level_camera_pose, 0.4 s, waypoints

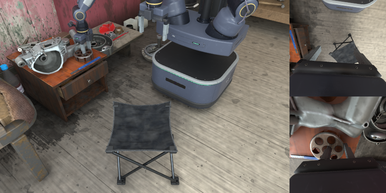R -340 653 1110, 0 100 0, 43 0 90, 41. L 37 419 859, 0 100 1, 81 1 -59, 110. Camera 773, 0 68 74, 100 0 0
R415663528500600500543500590041 L509605465500600501581501441110

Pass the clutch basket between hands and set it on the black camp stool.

R418648521500600500523500597031 L502611463489597520594517471110
